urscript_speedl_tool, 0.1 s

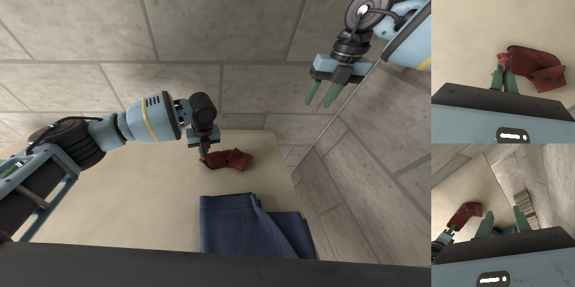R 312 246 386, -1 100 -1, 96 0 -27, 43. L -47 446 343, -4 100 2, 96 4 26, 6. Base. Head 3 49. Camera 521, 0 75 66, 100 0 0

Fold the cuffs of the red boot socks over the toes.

speedl(in_tool([0.000, 0.000, 0.000, 0.00, 0.00, 0.00]), a=5) # right
rq_move(156) # right
speedl(in_tool([-0.006, 0.047, -0.050, 0.08, 0.09, 0.11]), a=5) # left
rq_move(240) # left
set_base([0.000, 0.000, 0.00])
set_head([0.00, 0.00])
